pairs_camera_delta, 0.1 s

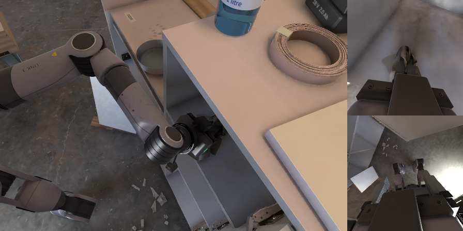R -252 279 269, -3 50 86, -31 82 -49, 94. L 105 35 564, 59 -10 80, 62 69 -38, 8. Camera 1400, 4 -50 -86

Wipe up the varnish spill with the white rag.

R: position x=+0 y=-1 z=+1 rotation rx=-0.1 ry=+0.0 rz=+0.0 | L: position x=-13 y=-35 z=+27 rotation rx=+0.0 ry=-1.0 rz=+0.2 grip=-4
